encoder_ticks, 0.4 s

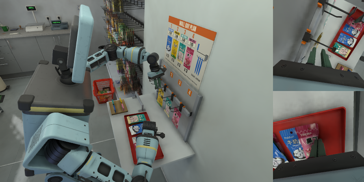R joints 65 30 -65 104 54 -98 -114, 429 -132 819, 0 0 -100, -5 -100 0, 2. L joints 125 32 -105 74 111 -70 140, 618 174 1066, 15 -27 -95, -97 -21 -9, 17. Torso joints 463. Base. Camera 207 -622 1674, 24 77 -59, 96 -29 0
2790,2389,1314,3235,2663,931,748,2,3468,2414,849,2890,3315,1249,3639,17,463,0,0,2048

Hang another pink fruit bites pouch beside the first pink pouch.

2791,2389,1314,3235,2662,930,749,1,3468,2414,849,2890,3315,1249,3639,17,462,0,0,2048
